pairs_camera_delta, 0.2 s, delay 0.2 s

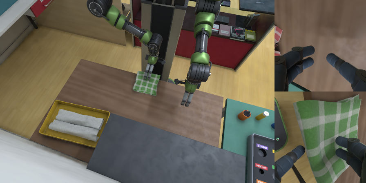R 75 -101 1075, -19 89 41, -27 35 -90, 53, tips 0 -36 146, 12 34 146, -12 34 146. L 257 53 887, -10 78 62, 29 -57 77, 21, tips 0 20 145, 12 -18 146, -12 -18 147. Base. Camera 902, -2 -48 -88

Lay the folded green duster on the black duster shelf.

R: position x=-3 y=+8 z=-8 rotation rx=-0.1 ry=+0.0 rz=+0.0 grip=-11 thumb thumb_x=+0 thumb_y=+9 thumb_z=-1 index index_x=+0 index_y=-7 index_z=+0 middle middle_x=+0 middle_y=-7 middle_z=+0 | L: position x=+0 y=+0 z=+0 thumb thumb_x=+0 thumb_y=+0 thumb_z=+0 index index_x=+0 index_y=-1 index_z=+0 middle middle_x=+0 middle_y=+0 middle_z=+0
